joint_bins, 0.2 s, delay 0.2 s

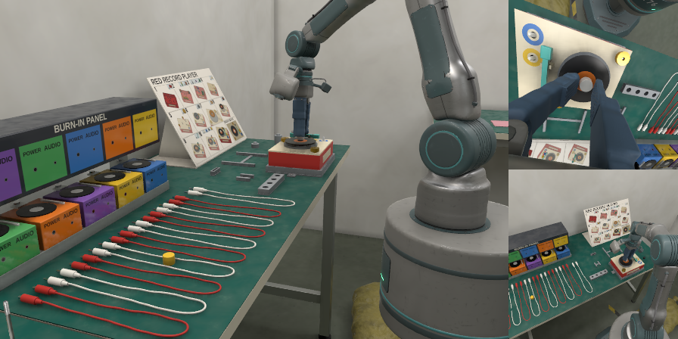R joints 34 14 109 8 62 -33, 423 -226 109, -1 16 -99, 9 98 15, 24. Torso joints 18. Base. Camera 205 1051 382, 26 -92 -29, -96 -27 -1

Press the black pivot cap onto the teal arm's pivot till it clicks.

143 139 111 128 137 114 69 128 128 128 128
